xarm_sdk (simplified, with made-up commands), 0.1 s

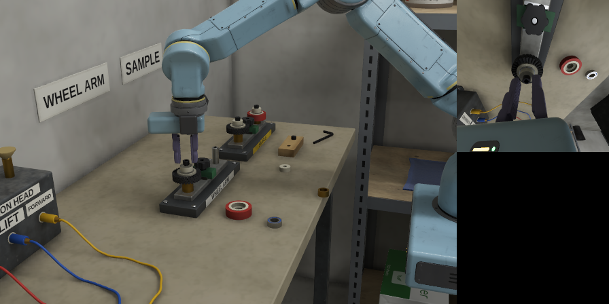R 598 230 955, 1 0 -100, -93 -36 -1, 21. Camera 190 1119 1337, 33 -87 -36, -94 -34 -3
arm.set_servo_cartesian([598.4, 230.4, 955.3, -179.5, -0.1, -68.9])
arm.set_gripper_position(242)

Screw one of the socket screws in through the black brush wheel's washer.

arm.set_servo_cartesian([601.3, 227.3, 955.3, -179.7, -0.3, -42.9])
